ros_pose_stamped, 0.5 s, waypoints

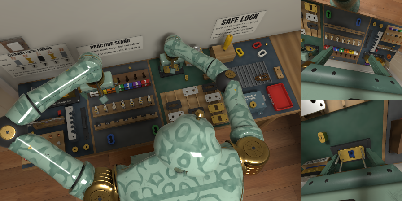R 606 -133 27, 1 -2 -100, -1 100 -2, 84. L 418 202 301, 0 -1 -100, 0 100 -1, 110. Base. Camera -12 98 1258, 35 -7 -93, -21 -98 0
right_pose: {position: {x: 0.6059, y: -0.1333, z: 0.0273}, orientation: {x: -0.004, y: 1.000, z: -0.009, w: 0.005}}
right_gripper: {position: 0.0843}
left_pose: {position: {x: 0.4176, y: 0.2020, z: 0.3013}, orientation: {x: 0.001, y: 1.000, z: -0.005, w: 0.002}}
left_gripper: {position: 0.1100}
base: {forward: 0.0000, left: 0.0000, turn_left: 0.000}

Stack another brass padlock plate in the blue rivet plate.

right_pose: {position: {x: 0.5657, y: -0.1381, z: 0.1344}, orientation: {x: -0.004, y: 1.000, z: -0.009, w: 0.006}}
left_pose: {position: {x: 0.4177, y: 0.2020, z: 0.3013}, orientation: {x: 0.001, y: 1.000, z: -0.005, w: 0.002}}
